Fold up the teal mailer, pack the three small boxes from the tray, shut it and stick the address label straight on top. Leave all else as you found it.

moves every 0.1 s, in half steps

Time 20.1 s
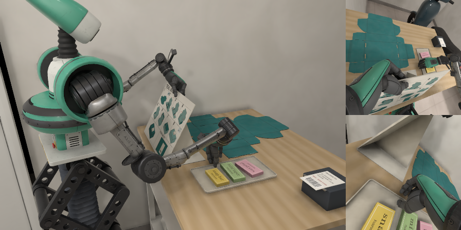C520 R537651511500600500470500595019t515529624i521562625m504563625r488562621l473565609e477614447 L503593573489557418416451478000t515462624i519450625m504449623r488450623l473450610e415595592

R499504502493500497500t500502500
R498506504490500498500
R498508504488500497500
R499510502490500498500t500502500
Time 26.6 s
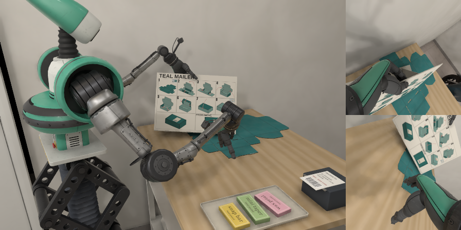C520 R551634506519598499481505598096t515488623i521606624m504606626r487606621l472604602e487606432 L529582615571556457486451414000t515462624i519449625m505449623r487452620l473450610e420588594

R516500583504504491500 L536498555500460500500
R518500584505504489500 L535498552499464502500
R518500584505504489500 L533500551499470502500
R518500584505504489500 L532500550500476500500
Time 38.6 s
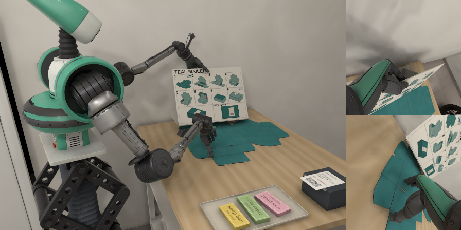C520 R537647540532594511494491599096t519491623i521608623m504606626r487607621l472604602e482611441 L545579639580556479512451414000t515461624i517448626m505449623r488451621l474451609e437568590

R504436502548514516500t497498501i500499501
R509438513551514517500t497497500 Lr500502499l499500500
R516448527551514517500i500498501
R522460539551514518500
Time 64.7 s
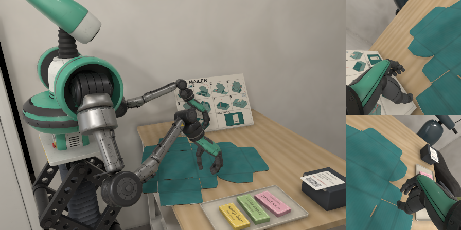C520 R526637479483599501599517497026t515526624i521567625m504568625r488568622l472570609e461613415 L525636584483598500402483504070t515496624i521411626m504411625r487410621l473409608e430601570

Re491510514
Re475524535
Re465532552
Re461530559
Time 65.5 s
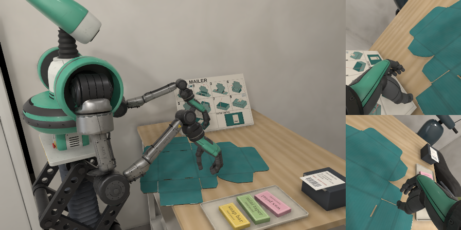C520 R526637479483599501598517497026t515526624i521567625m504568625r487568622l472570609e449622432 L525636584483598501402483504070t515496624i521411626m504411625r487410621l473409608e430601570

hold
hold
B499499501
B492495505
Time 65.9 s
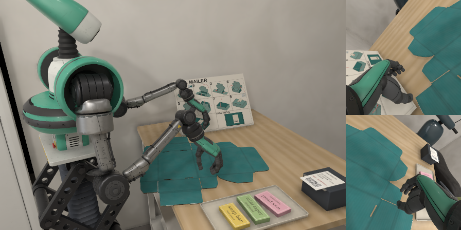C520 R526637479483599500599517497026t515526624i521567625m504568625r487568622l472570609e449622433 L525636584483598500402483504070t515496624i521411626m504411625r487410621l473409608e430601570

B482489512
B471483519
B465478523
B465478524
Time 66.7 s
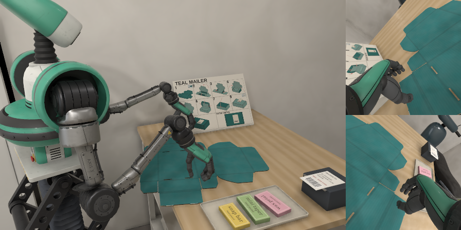C520 R517637468483599499598517506026t515526624i521567625m504568625r487568622l472570609e444622417 L506635573483599499402483495070t515496624i521411626m504411625r487410621l473409608e413601551

hold
hold
hold
hold
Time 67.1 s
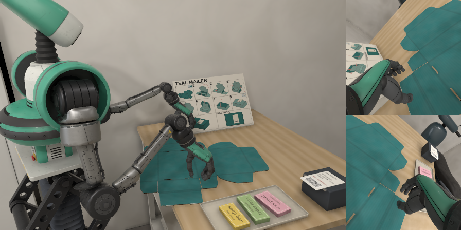C520 R517637469483598499598517506026t515526624i521567625m504568625r487568622l472570609e445622417 L506635574483598499402483495070t515496624i521411626m504411625r487410621l473409608e413601551

hold
hold
hold
hold
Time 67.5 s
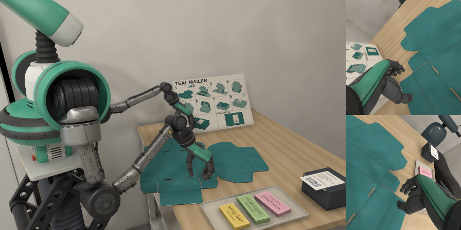C520 R517637469483598499598517506026t515526624i521567625m504568625r487568622l472570609e444622417 L507636574483598499402483495070t515496624i521411626m504411625r487410621l473409608e413601551

R502530497 L502530497e492500509
R503556495 L502556497e488500516
R502548497 L500548500500498500500e490500513
R500518500
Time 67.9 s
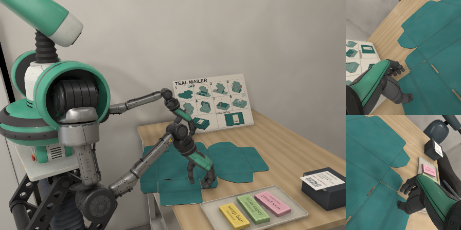C520 R518645469482598499598518506026t515526624i521567625m504568625r487568622l472570609e442622415 L507643574483598499402483494070t515496624i521411626m504411625r487410621l473409608e411601554

hold
hold
R500512496501502498500e502498485 L500514493e495502504
R501528494e497496477 L499530490e493502508
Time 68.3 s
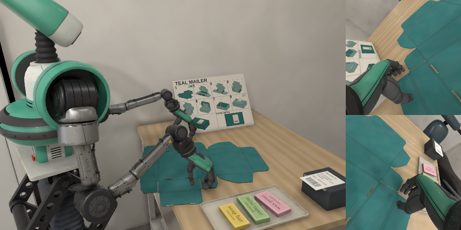C520 R518647468483599499598517505026t515526624i521567625m504568625r487568622l472570609e441622414 L507646573483599499402483495070t515496624i521411626m504411625r487410621l473409608e411601554

R501530494 L498530492e494502506
R499520497 L499520497500500500500
hold
L496504500
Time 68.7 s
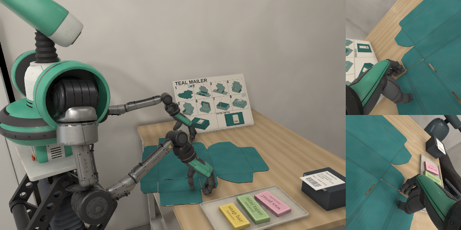C520 R518651468483599499598517505026t515526624i521567625m504568625r487568622l472570609e440621412 L507649573483599499402483494070t515496624i521411626m504411625r487410621l473409608e410601554

R499500502500496500500 L479502500500496500500e476512509
R499500502500490500500 L460502497499490502500e457522514
R495500504500484500500 L440502495499484502500
R493500505500482500500 L430502494499482502500
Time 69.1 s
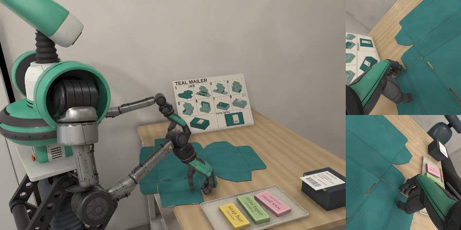C520 R517651468483599498598517511026t515526624i521567625m504568625r487568622l472570609e441621410 L500649572483599498402483489071t515496624i521410626m504410625r487410621l473409608e402605556

R491500504500482500500 L425502493501482503500
R493500505500482500500i500501500 L428502493501482503500
R494500506500484500500i500501501 L435502492499482502500i499501499
R494500506500486500500 L447502492499486502500
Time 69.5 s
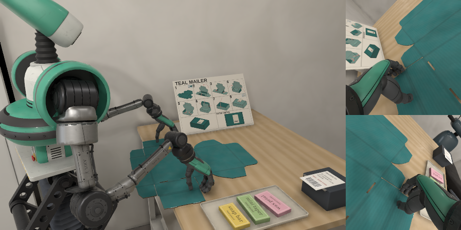C520 R516651469484599496596517524026t515526624i521567625m504568625r487568622l472570609e441620408 L485649570484599496405484475070t515496624i521410625m504410625r487410621l473409608e388611556

L468500495m500501500
Li500501500
hold
Li500500501
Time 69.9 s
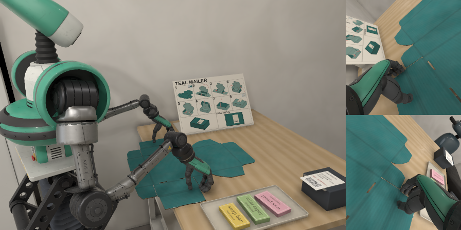C520 R516651469484599496595516527026t515526624i521567626m504568625r487568622l472570609e441620407 L482649569484599496405483473070t515496624i521411625m504411625r487410621l473409608e384612556

hold
Ri501501499 Lm499501501
L498502499i501499500
L498504499
L497504501499498502500
hold
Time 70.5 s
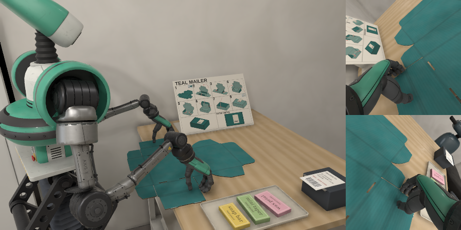C520 R515651469484599496595517527027t515526624i522568625m504568625r487568622l472570609e441620407 L482649569484599496405483473070t515496624i522410625m503411626r487410621l473409608e384612556

Li500501500
Ri500500501
R500492500 L499484495500500500500t500505500i499495500m500494500r500495500l499495498
R500478500i499500501 L497446485501500498500t500511500i499489500m501487499r500489500l499491496
R501476498 L498434483500498496500t500515499i500488500m501483499r500486500l499489495
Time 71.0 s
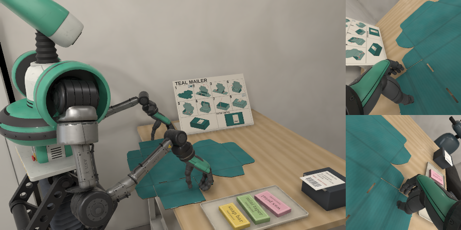C520 R515648469484599496595517527027t515526624i521568626m504568625r487568622l472570609e441620407 L482642567485599496405484473087t515504624i521402626m504402625r487402621l472402606e384612556

R501486498 L499458490t500512499r501491500l500491496
R499490497509490501500 L499488474501500498500i500495499m500495500r501494500
R500478496523472500500 L498494436502500497500i500497499r500497500
R501470491537458501500 L494498404503498495500
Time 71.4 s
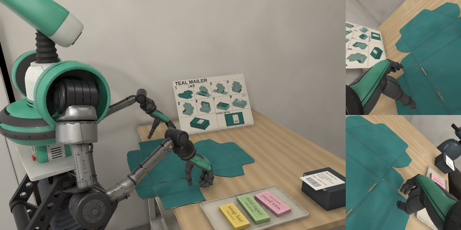C520 R516645469484599504591513540027t515526624i521568626m504568625r487568622l472570609e441619405 L481639558488599497405487472096t515513623i521395625m504394625r488394621l472397603e384613555

R502466489542452499500 L494500392501498494500
R505466487544452500500 L495502390501498494500
R508468486544452500500 L495504393501498494500
R515472483544452500500 L494506395503498495500
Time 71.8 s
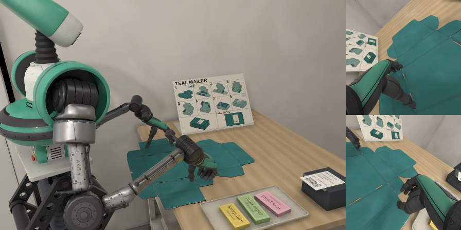C520 R516639468479595524574499567027t515526624i521568626m504568625r487568622l472570609e440615396 L480640538492600498405492470096t515513623i521395624m504394625r487393621l473397603e382618546

R519478479545452498500e528494496 L495506393503498495500
R523482476547452499500e542498508 L495504390501498494500e509506477
R527488474546452501500e555498516 L494504392501498494500e511502481
R529492475544452500500e570496523 L494516404501498494500e507506472
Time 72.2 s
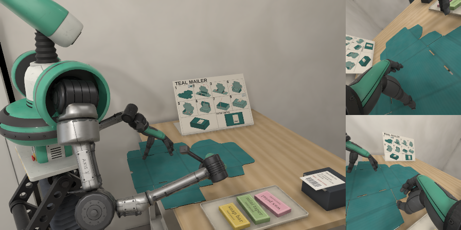C520 R520635464467584544548474584027t515526624i521568626m504568625r487568622l472570609e449614396 L479641516497600500405497468096t515513623i521395624m504394625r487393621l472397603e384620540

R529494475544452500500 L497534415501498494500
R523496481535462500500 L496536440
R512496491517480498500 L497520470499500497500
hold
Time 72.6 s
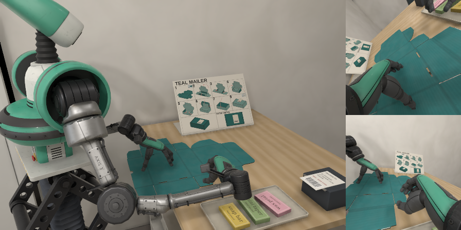C520 R524634460455572553525453585027t515526624i521568626m504568625r487568622l472570609e461613401 L479647503500600500405500467096t515513623i521395624m504394625r487393621l472397603e383621534

hold
L499500502500500500500
hold
hold
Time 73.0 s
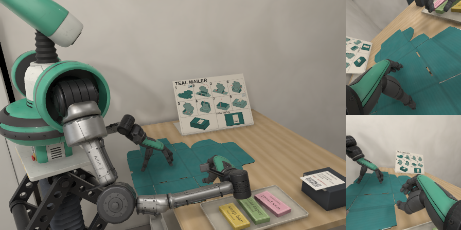C520 R524634460455572552525454585027t515526624i521568626m504568625r487568622l472570609e461613401 L479647503500600500405500467096t515513623i521395624m504394625r487393621l472397603e383621534

R500502500
hold
hold
hold
L500506500
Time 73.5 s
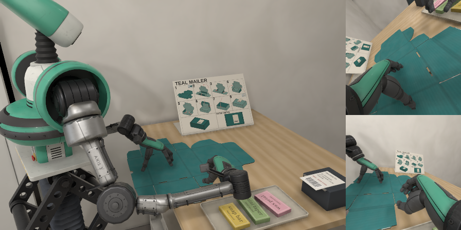C520 R524634460455572552525454585027t515526624i521568626m504568625r487568622l472570609e461613401 L479647503500600500405500467096t515513623i521395624m504394625r487393621l472397603e383621534

L500514500
L499518502
L499516502
L497510501502500492500
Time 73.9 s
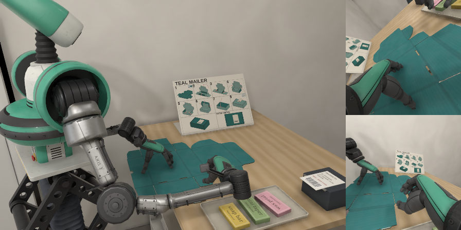C520 R524634460455572552525454585027t515526624i521568626m504568625r487568622l472570609e461613401 L479650504500600500405500467096t515513623i521395624m504394625r487393621l472397603e382621534

L497506498505500484500
L494504499508500475500
L493504500510500467500
L491508499512500460500
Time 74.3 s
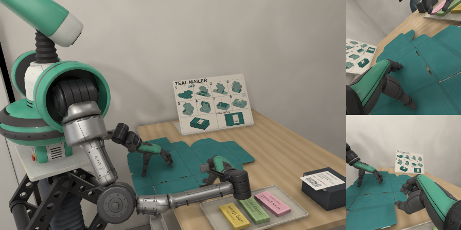C520 R524634460455572552525454585027t515526624i521568626m504568625r487568622l472570609e461613401 L478651504516599505407517468096t515513622i521395624m504394625r487393621l472397603e375622536

L491510499511500458500t500498501
L491510499512500456500
L493508500514500457500e458496508
L494510499514498457500t500497501e467496504
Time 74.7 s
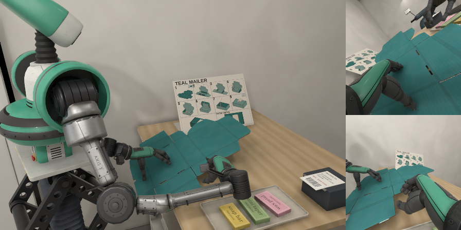C520 R524634460455572552525454585027t515526624i521568626m504568625r487568622l472570609e461613401 L478652503545589513416546471096t515514622i521395624m504393625r487393621l472397603e364621537

R502498504501500505500 L496510500511498458500t500496501
R512486523510496531500 L496510500512500460500
R517478550517490554500 L497510501511500465500t500495502
R508484581524480546500 L502508501507500476500t500495502
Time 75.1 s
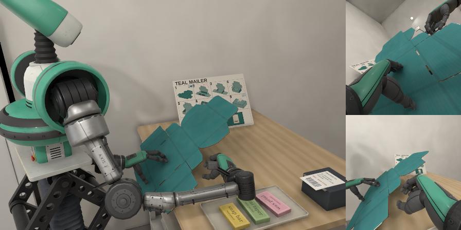C520 R525631465440559555531454583027t515526624i521568626m504568625r487568622l472570609e468612406 L477652503567572519432570476096t515514622i521395624m504393625r487393621l472397603e360621537

R489498602530472524500
R476504613529472510500 Lt500495502m500501501
R470502615522478506500 Lt501495502
R468498611514486504500 Lt501495502
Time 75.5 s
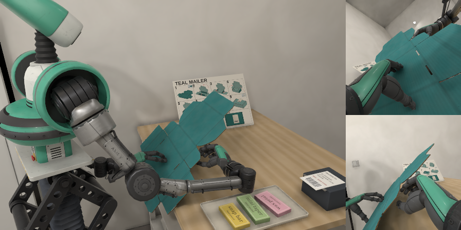C520 R520630487424540551522442578027t515526624i521568626m504568625r487568622l472570609e476612424 L477652503570569520435573477096t515513623i521395624m504393625r487393621l472397603e360621537

R468492599509492501500
R474486561506496490500 L507502504500500504500t501495502
R485484521506500478500i501500499 L509500505496500511500m500502501
R502496501508502475500i501500499 L510498506492500525500
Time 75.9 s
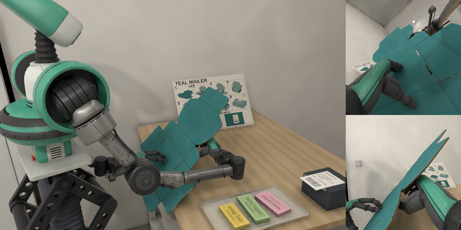C520 R515627501425542550515437576026t515526624i520567626m504568625r487568622l472570609e474613430 L477652503568571519433570476096t515512623i521395624m504393625r487393621l472397603e360621537

R515512502507500476500 L513498505489500538500
R520522505508500475500 L515500506488500544500
R519526504507500472500 L515502506487500546500t500503499m501502501e533504499
R512526503508500470500 L513504505486502547500t499504499
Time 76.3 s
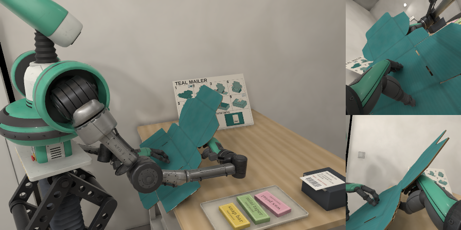C520 R517631502432551553505431573026t515526624i521566625m504568625r487568622l472570609e476611431 L477651503551585515420553472096t516508624i521395624m504394625r487393621l472397603e363621535

R509526501509500468500 L511504504486502547500m501501501
R503528499510500467500i501502501 L510506503485502549500
R497528498510500464500 L510506503486502547500
R490526497509500461500 L511506502487502546500m501501501
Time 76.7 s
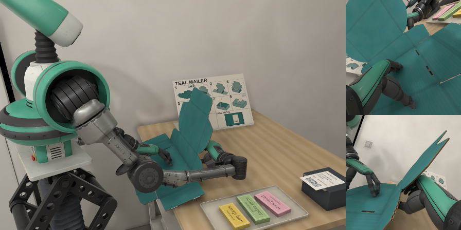C520 R519637502445561556489428568026t515526624i521567625m504568625r487568622l472570609e476612431 L478651504523597507408524468096t515512623i521395624m504394625r487393621l472397603e373622534

R482522494511500458500 L507506500488502540500
R473508491516500445500 L503506499491502527500
R462496489518500429500 L500506500495500516500m501500501
R453492486515500419500
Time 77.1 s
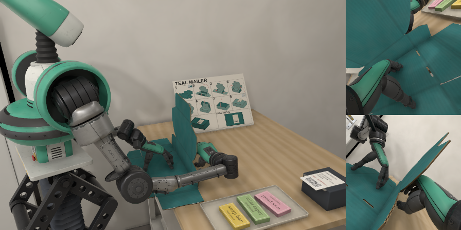C520 R515640501474572564459431560026t515526624i521567626m504568625r487568622l472570609e466617424 L479651504502600501405502468096t515512623i521395624m504395626r487393621l472397603e380622532

R448496486510502416500
R449502489499508423500 L499506502498502503500
R455506490492514438500
R474504494493510464500 Lm501500500
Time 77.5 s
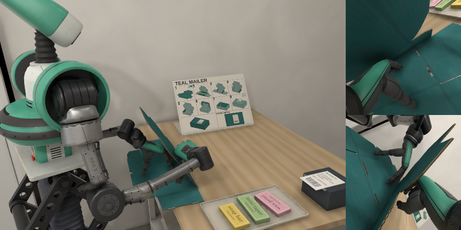C520 R507640498518574565433461563027t515526624i521568626m504568625r487568622l472570609e447621413 L479651503502600501405502468096t515512623i521395624m504394626r487393621l472397603e380622532

R489502498
R500502500499500497500
Ri500501500
Lm500499500
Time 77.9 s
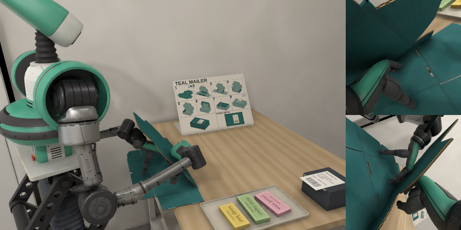C520 R506640498524573564431466564027t515526624i521568626m504568625r487568622l472570609e444621411 L479651504502600501405502468096t515512623i521395624m504394625r487393621l472397603e380622532

hold
R497500501499500497500
R496502500499502495500
hold
hold
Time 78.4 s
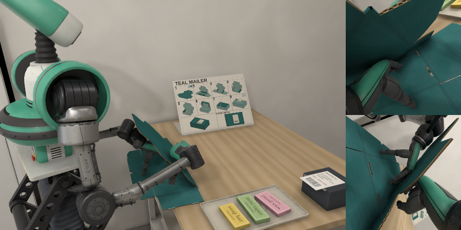C520 R505640498526573563431468565027t515526624i521568626m504568625r487568622l472570609e443621410 L479651503501600501405502468096t515512623i521395624m504394625r487393621l472397603e380622532

hold
R503500502499500506500 Lm501499501
R527494509499496534500
R550488513496494562500i500500499
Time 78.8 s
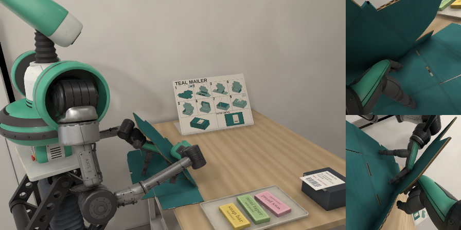C520 R507640498518576563434462565027t515526624i521568626m504568625r487568622l472570609e447621412 L479651503502600501405502468096t515512623i521395624m504393625r487393621l472397603e380622532

R557488510488500567500
R546496504477510559500
R538498499471516550500
R536500498468516546500i500500501 Lm500498500
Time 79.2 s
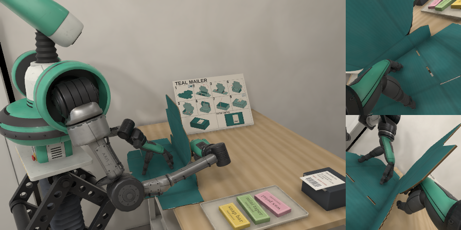C520 R515640499488583554455447572026t515526624i521567625m504568625r487568622l472570609e464617419 L479651504502600501405502468096t515512623i521395624m504395626r487393621l472397603e380622532

R537506496471514546500 L500506500m500498500
R537512496473514547500
R536516493473512547500
R538516487474512545500
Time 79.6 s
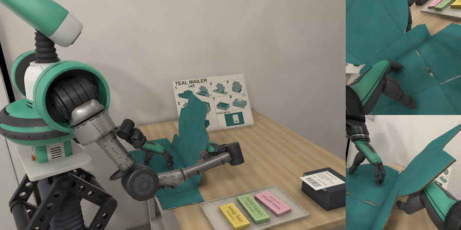C520 R522642498460584536482454587026t515526624i521568626m504568625r487568622l472570609e475612424 L479651503502600501405502468096t515512623i521395624m504394625r487393621l472397603e380622532

R542518467471516541500
R549518440468520535500
R542508413471522518500
R528496401476522505500t500497500i500503500m500503500r500503500l500503500
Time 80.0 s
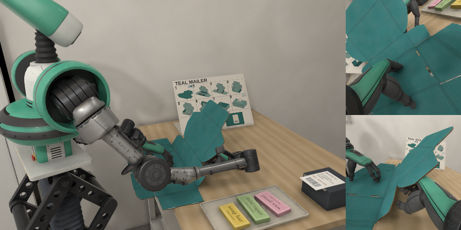C520 R530645486444579526504471596026t515526624i521567626m504568625r487568622l472570609e482607423 L479651503502600501405502468096t515512623i521395624m504394625r487393621l472397603e380622532

R518492422478528501500t500492500i500508500m500508500r500508500l500509500 Lm501498500
R513494454481538505500t500492500i500508500m500508500r500508500 L499504502t500498501i500503501m501501500r500503500l500503502
R513496470482550510500t500494500 L499488502t500492501i500508501m501508500r500509500l500507504
R511496469481558512500 L501472503498502503500t500488501i500512501m500512500r500512500l500510505
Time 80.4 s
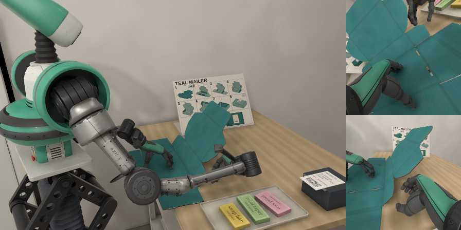C520 R533643474448580529530486594042t515518624i521576626m504576625r487576622l472578609e475609411 L479650504501600501405501468096t515510624i521399626m504396625r487397622l473400605e380622531

R503494467479560513500 L505464512499510502500t500487501i500509500m500512500r500512500l500510504
R490492469479560513500e433520461 L506470522500524500500i500505498m500512500r500512500l500510503
R476490477479560513500 L506482534500542500500i500507499m500512500r500512500l500510501
R467492485479560513500 L509492540500556500500t500497498i500510500m500512500r500512500e501478577
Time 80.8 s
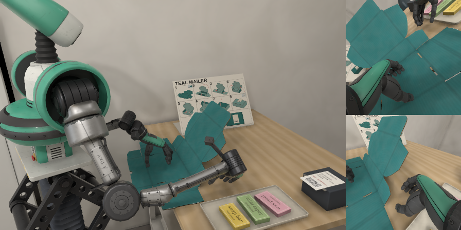C520 R533642468455581538568504573044t515517624i521576626m504576625r487577622l472579609e461613402 L480644507500600501401500484070t515496625i521410625m504413625r487414621l473414609e382620538

R463494492480558514500 L510500543498564499500t500492499i500512500m500511500r500505500l500505500
R465494493481556512500 L510502543498568499500t500490500i500510500m500505500r500505500l500505500
R471494495485548510500 L510504543498568499500t500490500i500505500m500504500r500504500l500504500
R479496497489536507500 L510502543498566499500t500497500r500503500
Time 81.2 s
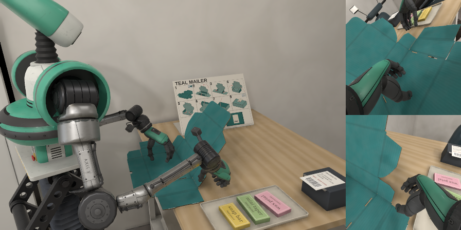C520 R526641466465583543590518539044t515517624i521576626m504576625r487577622l472579609e448616399 L482645516500600501405500531049t515487625i521423626m504422625r487422622l473421609e383614554

R489498498493518505500 L510504543498566499500t501488499i500507499m500505499
L511504544498568499500t500498500i500501500m500501500
R500500500499500502500 L511504544498568499500t500493499i500504499m500502499
L511504541498566499500t499503500i500497500m500498500
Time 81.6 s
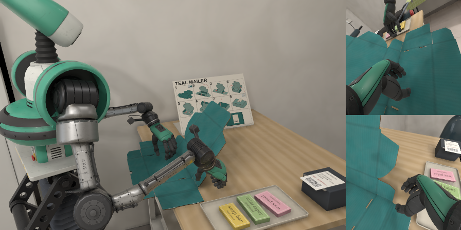C520 R525640466467584543593521531044t515517624i521576626m504576625r487577622l472579609e446616399 L484646524500600501426500567040t516480624i521426625m504425625r487423622l473421609e389606563

L509504540498566499500
L508502537500562500500
L506500525500540500500
L502500508500516500500
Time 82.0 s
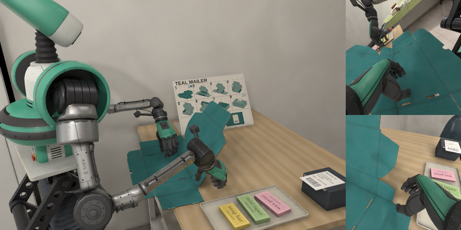C520 R524641466466584543593521531044t515517624i521576626m504576625r487577622l472579609e446616399 L485646532500600500462500592043t515482624i521424625m504424625r487423622l473421609e398601565

hold
L498500499500500500500
hold
hold
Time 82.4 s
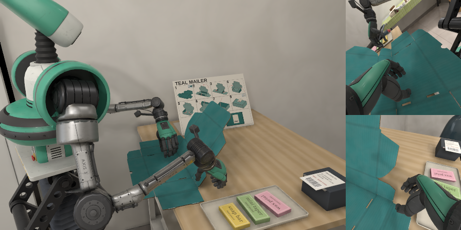C520 R524640466466584543593521531044t515517624i521576626m504576625r487577622l472579609e446616399 L485646532500600500465500594044t515482624i521424625m504424625r487423622l473421609e398601565

R502500504 L501500503 B499500499
R504500509500498500500 L500500507500498500500 B498501497
R506500513500496500500 L500500512500496500500 B497501494
R508500518500496500500 L501500514500496500500 B495502491
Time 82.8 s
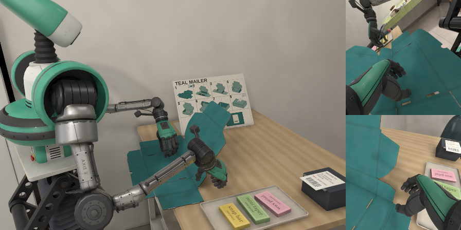C520 R525641466466584542592521532044t515517624i521576626m504576625r487577622l472579609e446616399 L486646533500600500464500593044t515482624i521424625m504424625r487423622l473421609e398601565

R511500525500496500500 L502500517500496500500 B494502489
R516498529500496500500 L503498520500494500500 B493502487
R518498533500494500500 L503498524500494500500 B492502485
R521500536500492500500 L505500528500494500500 B490504483
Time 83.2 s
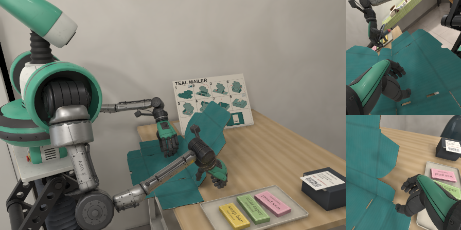C520 R525641466466584542592522532044t515517624i521576626m504576625r487577622l472579609e446616399 L486646532500600500465500594044t515482624i521424625m504424625r487423622l473421609e398600564

R520500540500492500500 L504500531500492500500 B489504481
R520498544501492498500 L502500532500492500500 B488504479
R524498547501492498500 L501498534500490500500 B488504478
R528500549500492500500 L505498536502490501500 B487505477
